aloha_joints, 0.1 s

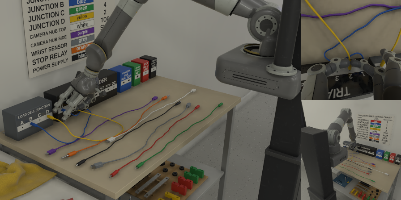R joints -20 64 -1 84 9 14 -81, 725 248 51, 33 15 -93, 3 98 17, 0, tips 0 -15 158, 30 94 176, 0 8 161, -30 94 177. Torso joints 946. Base. Camera -388 1323 761, 52 -76 -40, -82 -58 3
[-0.351, 1.111, -0.011, 1.458, 0.152, 0.240, -1.419, 0.00, 0.000, -0.015, 0.158, 0.030, 0.094, 0.176, 0.000, 0.008, 0.161, -0.030, 0.094, 0.177, 0.946, 0.000, 0.000, 0.000]

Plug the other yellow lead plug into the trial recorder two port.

[-0.320, 1.118, 0.019, 1.442, 0.130, 0.247, -1.459, 0.00, 0.000, -0.007, 0.155, 0.030, 0.094, 0.176, 0.000, -0.002, 0.154, -0.030, 0.095, 0.176, 0.946, 0.000, 0.000, 0.000]
